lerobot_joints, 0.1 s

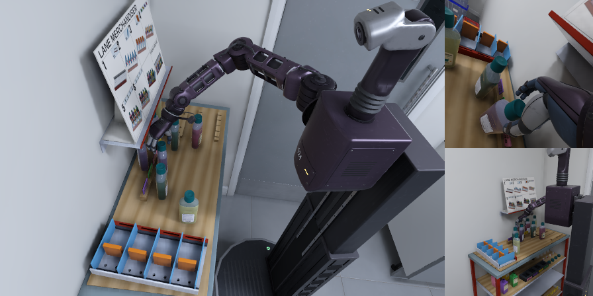R joints 83 63 -115 87 107 -23 -27, 514 -285 174, 0 0 -100, 79 62 0, 56, tips 12 5 104, 20 74 105, 6 73 105, -8 33 56, -18 32 50. Torso joints 871. Base. Camera 448 432 954, -15 -66 -73, -99 10 12
{"j1.pos": 83.0, "j2.pos": 62.6, "j3.pos": -115.2, "j4.pos": 87.3, "j5.pos": 106.5, "j6.pos": -23.1, "j7.pos": -26.9, "grip.pos": 70, "thumb_x.pos": 12.3, "thumb_y.pos": 4.6, "thumb_z.pos": 104.5, "index_x.pos": 20.2, "index_y.pos": 73.7, "index_z.pos": 105.4, "middle_x.pos": 5.5, "middle_y.pos": 73.5, "middle_z.pos": 104.8, "ring_x.pos": -8.3, "ring_y.pos": 33.4, "ring_z.pos": 55.6, "little_x.pos": -18.3, "little_y.pos": 32.4, "little_z.pos": 49.8, "t1.pos": 871.5, "forward.pos": 0.0, "left.pos": 0.0, "turn_left.pos": 0.0}

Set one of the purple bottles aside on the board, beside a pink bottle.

{"j1.pos": 83.1, "j2.pos": 62.7, "j3.pos": -115.4, "j4.pos": 87.5, "j5.pos": 106.2, "j6.pos": -23.0, "j7.pos": -26.5, "grip.pos": 68, "thumb_x.pos": 12.3, "thumb_y.pos": 7.2, "thumb_z.pos": 104.5, "index_x.pos": 20.2, "index_y.pos": 71.2, "index_z.pos": 105.4, "middle_x.pos": 5.5, "middle_y.pos": 71.1, "middle_z.pos": 104.8, "ring_x.pos": -8.3, "ring_y.pos": 33.4, "ring_z.pos": 55.7, "little_x.pos": -18.2, "little_y.pos": 32.4, "little_z.pos": 49.8, "t1.pos": 871.5, "forward.pos": -0.1, "left.pos": 0.1, "turn_left.pos": 0.0}
